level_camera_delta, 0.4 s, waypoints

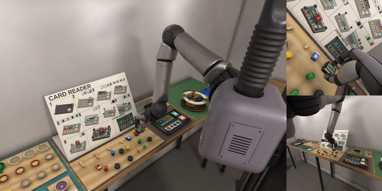R 23 659 755, 0 100 0, -67 0 74, 11, tips 13 23 104, 14 56 106, 5 38 53, -8 35 47. Base. Camera 724, 3 52 85, 100 -6 0

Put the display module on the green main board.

R577500586500500500489t501516495i502484495m500499501r500500500 B500500500
